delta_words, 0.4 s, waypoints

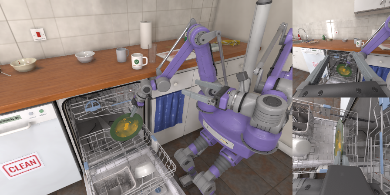R -104 698 852, -42 91 1, -40 -19 90, 4. L 167 299 524, -72 7 69, 69 -4 72, 80. Camera 1382, 0 55 84, 100 1 0

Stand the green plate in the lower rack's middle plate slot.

R left 1 down 93 near 5 tipaway 0 close 4 L right 0
